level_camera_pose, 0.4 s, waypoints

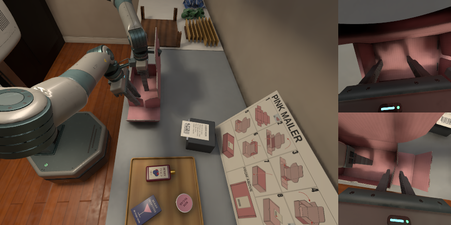R -112 594 493, 38 92 8, 5 7 -100, 34. L -83 644 660, 10 99 0, 4 0 -100, 88. Base. Camera 660, 5 81 58, 100 -6 0
R472648373538592508505507400034 L479661415510599500504500400088 B500500500

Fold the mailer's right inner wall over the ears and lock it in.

R474636356520596519506518402013 L479663415510599501504500400088
